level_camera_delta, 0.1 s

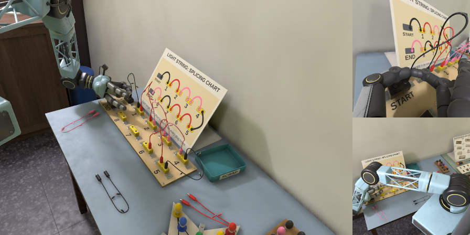R -160 676 1048, 98 17 -5, -2 -17 -99, 0, tips 0 -13 159, 30 117 163, 0 7 161, -30 117 163. Base. Camera 751, 5 61 79, 100 -9 0

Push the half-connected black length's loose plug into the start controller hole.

R500502496500500500501t500505497i500500500m500492495r500500500
